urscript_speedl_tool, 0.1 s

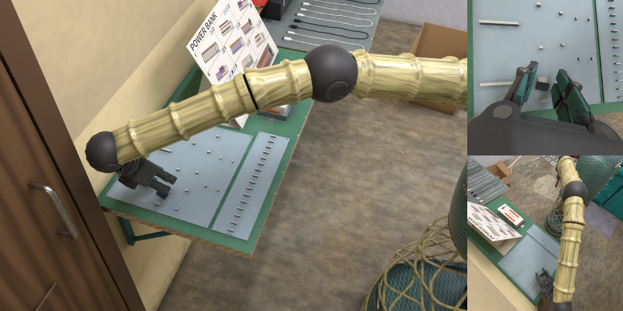R -214 871 713, 31 87 38, 78 -1 -63, 37. Camera 926, -2 74 67, 100 3 0

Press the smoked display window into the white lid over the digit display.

speedl(in_tool([-0.001, 0.006, 0.004, 0.00, 0.00, 0.00]), a=5)
rq_move(171)
